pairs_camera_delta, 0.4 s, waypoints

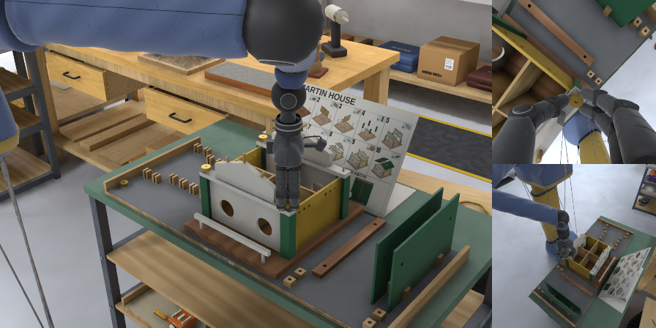R 101 81 1435, 3 88 48, -9 48 -87, 18, tips 0 -20 176, 15 20 178, -15 21 178. Base. Camera 968, -3 -87 -49

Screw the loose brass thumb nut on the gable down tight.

position x=+3 y=+1 z=-1 rotation rx=+1.5 ry=+39.1 rz=+21.7 grip=-17 thumb thumb_x=+0 thumb_y=+11 thumb_z=-5 index index_x=+0 index_y=-9 index_z=-3 middle middle_x=+0 middle_y=-11 middle_z=-4 | base forward=+0 left=+0 turn_left=+0.0
